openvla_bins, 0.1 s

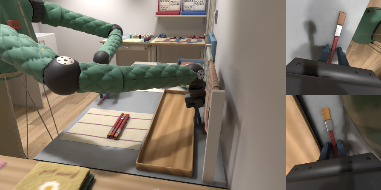R 263 105 992, 28 91 30, 92 -18 -34, 24. L -211 7 1262, 1 93 37, -98 -7 18, 27. Base. Camera 494, -1 -93 -38

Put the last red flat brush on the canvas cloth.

128 128 128 128 127 129 54 128 128 128 128 128 128 63 128 128 128
